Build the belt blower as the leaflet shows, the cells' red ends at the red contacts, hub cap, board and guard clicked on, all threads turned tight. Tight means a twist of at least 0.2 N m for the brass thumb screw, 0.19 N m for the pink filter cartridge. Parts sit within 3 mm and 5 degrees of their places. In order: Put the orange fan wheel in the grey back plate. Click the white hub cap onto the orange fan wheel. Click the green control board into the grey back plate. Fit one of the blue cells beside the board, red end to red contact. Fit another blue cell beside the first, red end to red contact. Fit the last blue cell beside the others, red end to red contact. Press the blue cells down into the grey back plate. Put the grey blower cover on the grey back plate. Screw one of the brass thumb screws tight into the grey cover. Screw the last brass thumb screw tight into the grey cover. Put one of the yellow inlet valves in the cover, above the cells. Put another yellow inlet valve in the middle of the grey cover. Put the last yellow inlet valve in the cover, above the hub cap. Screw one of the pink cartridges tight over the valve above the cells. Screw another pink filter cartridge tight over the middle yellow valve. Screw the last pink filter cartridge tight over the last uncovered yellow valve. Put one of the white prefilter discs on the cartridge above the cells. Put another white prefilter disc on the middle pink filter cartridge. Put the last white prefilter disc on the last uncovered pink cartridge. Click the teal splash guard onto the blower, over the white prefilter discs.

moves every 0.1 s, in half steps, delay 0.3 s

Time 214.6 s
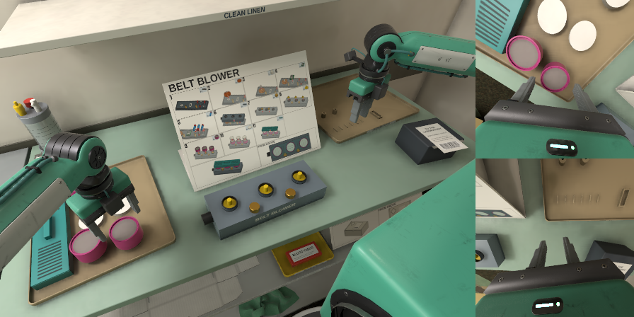C544 R583626417500600500582500557034e673586401 L427637337500600500561500579079e413573245

L502532499
L501524497
L501512497
hold
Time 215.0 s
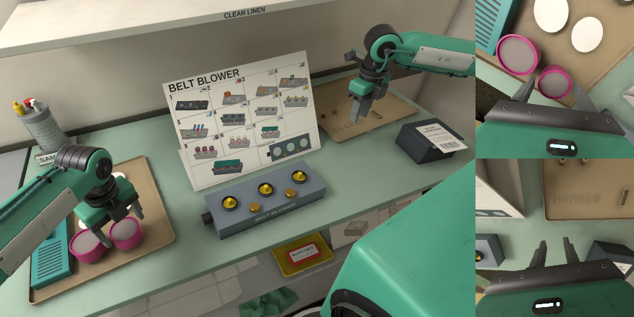C544 R583626417500600500582500557034e673586401 L427644337500600500561500579079e412576246

hold
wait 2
L502498499498500501484
hold
L502498499500500500500
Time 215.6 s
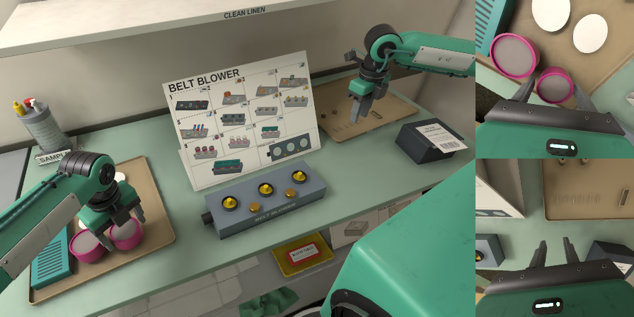C544 R583626417500600500582500557034e673586401 L427647337500600500561500579079e412577246

hold
L502494499
L514480502500498500495
L533464508500496500500
L563456518500492500500
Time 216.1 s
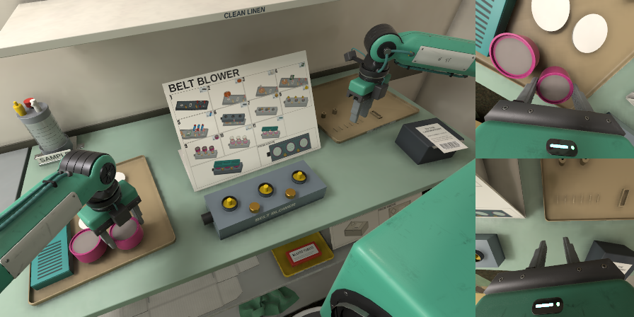C544 R583626417500600500582500557034e673586401 L427647337500600500561500579067e412577246

L587454528500488500500e501478557
L609456536500482500500e504474576
L620454539500478500500e508472589
L624458539500476500500e514472596
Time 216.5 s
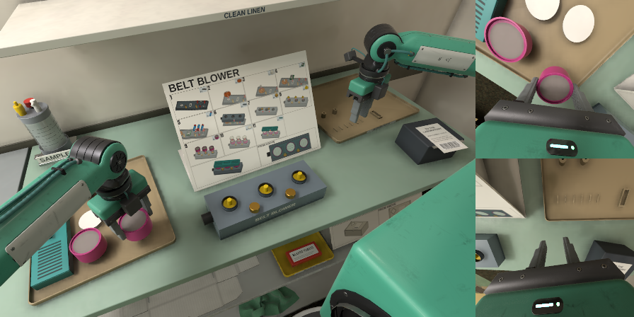C544 R583626417500600500582500557034e673586401 L434641339500600500558500581067e412575249

L627458540500474500500e523468605
L625462541500472500500e528470607
L627462540502470499500e536470609
L627466540502468499500e547468613
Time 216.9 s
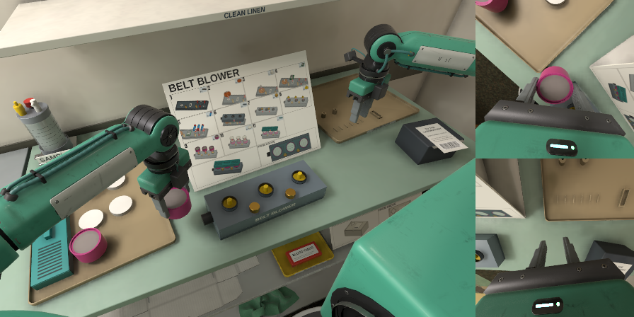C544 R583627417500600500582500557034e673586401 L461631348499600500544501590067e414569267

L626470538501468497500e554470609
L627474540499470498500e564472611
L627478540500472500500e571476608
L629484541502472499500e584480608
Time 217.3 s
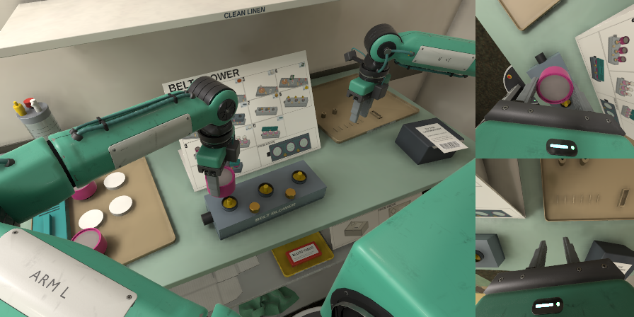C544 R583626418500600500582500557034e673586401 L487624358499600500523500597067e421562290

L627494540502474499500e587488600
L617510538502478499500e586496589
L603526532502484499500e580508576
L571542521502488499500e555520553
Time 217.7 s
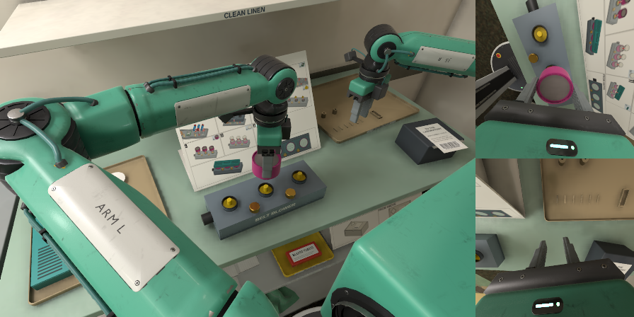C544 R584627418500600500582500557034e673586401 L515620367500600499502501600067e436556313

L539550512502492499500
L513536503
hold
hold
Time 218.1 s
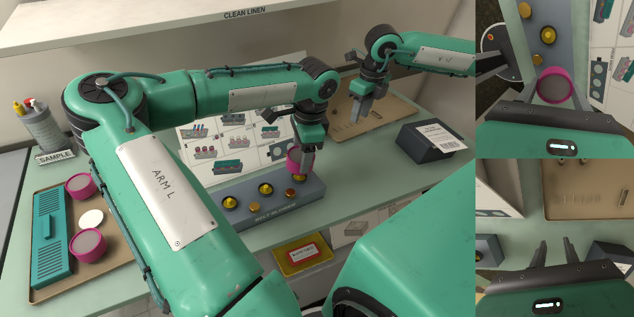C544 R584627418500600500582500557034e673586401 L533625373500600499492501600067e453557329

L499498498500498500500
L499498498
L499498498500500500500
hold
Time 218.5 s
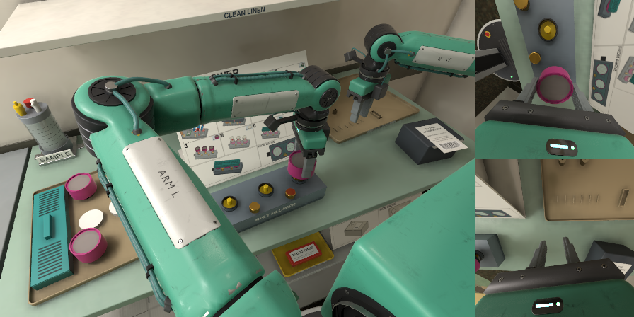C544 R583626418500600500582500557034e673586401 L534630374500600500490500599067e454559331

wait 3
L498500496
L498504496
L498508496
L498508496
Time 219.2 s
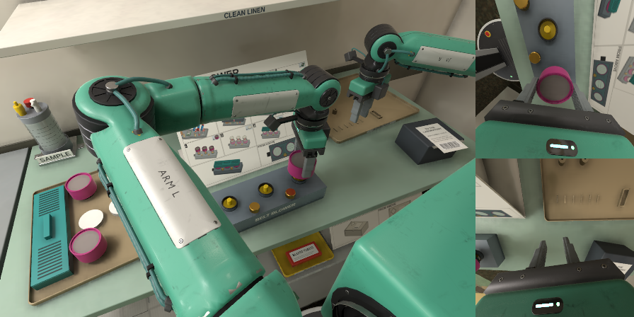C544 R583627418500600500582500557034e673586401 L534630374500600500490500599067e454559331

L498508496
L498508496
L500508496
L501508497
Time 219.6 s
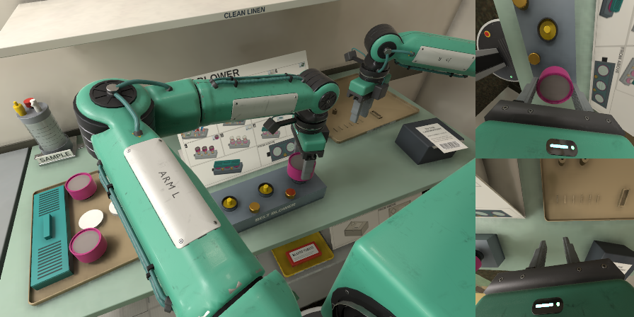C544 R583627418500600500582500557034e673586401 L534632374500600500490500599067e454560331

L501506497
hold
hold
L498500496500548500500
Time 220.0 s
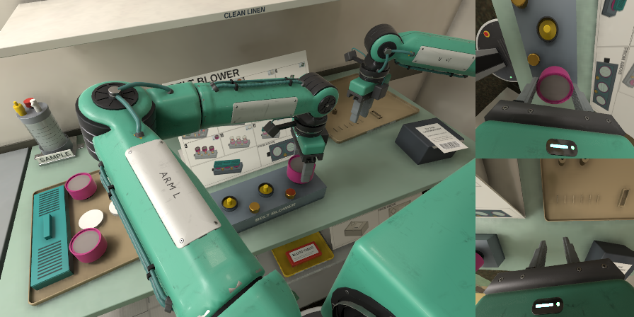C544 R583627418500600500582500557034e673586401 L534634374500600500490500599067e454561331

L498500496500598500500e496512500
L498502496500620500500
L498502496500622500500
L498502496500622500500e496516500
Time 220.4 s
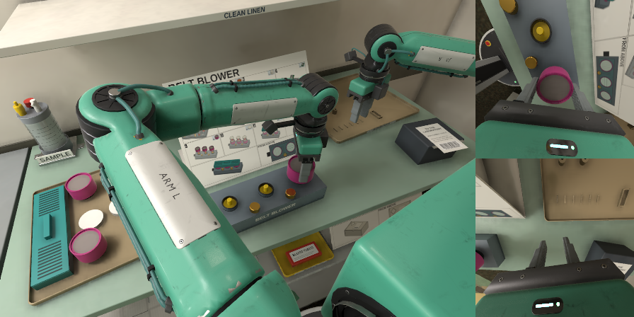C544 R584627418500600500582500557034e673586401 L534634374500600500512500599067e454562331

L498502496500622500500
L498502496498622501500
L498502496498622501500e499518503
L498502496498622501500
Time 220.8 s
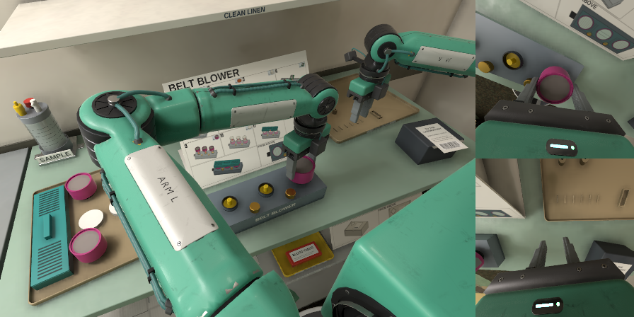C544 R583627418500600500582500557034e673586401 L534634374500600500584500554067e453565331

L498502496498622501500e498512501
L498502496498622501500
L496502497498624501500
L496502497498622501500e501510502
